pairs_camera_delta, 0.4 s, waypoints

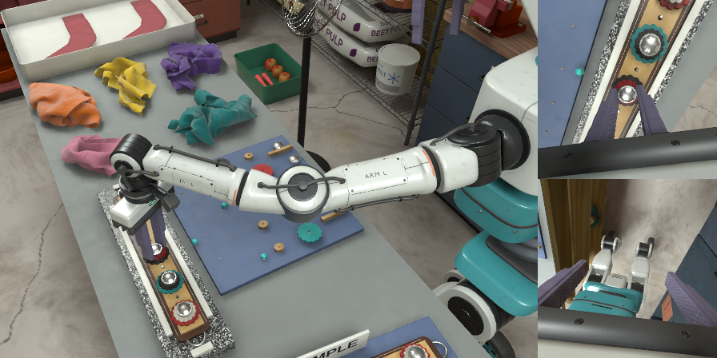R 418 -362 1274, 6 89 45, 83 -29 47, 128. L -240 143 1073, -1 71 70, -49 61 -62, 29. Base. Camera 923, 0 -71 -71

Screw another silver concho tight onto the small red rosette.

R: position x=+0 y=+0 z=+0 | L: position x=+0 y=-1 z=+1 rotation rx=-0.1 ry=+31.1 rz=+30.4 grip=-29
